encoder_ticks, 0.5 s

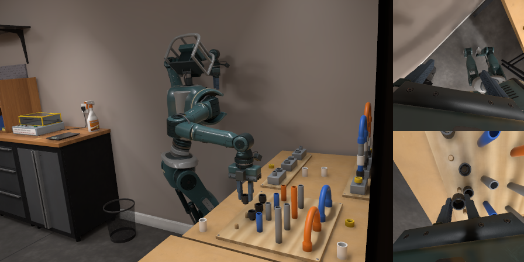R joints 96 142 -102 90 -96 83 -89, -14 -680 81, -2 -1 -100, 61 -79 0, 29. L joints -1 131 34 115 141 -96 25, 302 269 412, 0 -1 -100, -27 -96 1, 110. Torso joints 399. Base. Camera -539 -1703 585, 32 92 -21, 94 -34 -8
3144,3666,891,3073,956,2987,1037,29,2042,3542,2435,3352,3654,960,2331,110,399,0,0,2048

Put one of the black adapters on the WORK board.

3138,3633,882,3327,938,3007,1326,0,2042,3542,2436,3350,3655,959,2330,110,397,0,0,2048
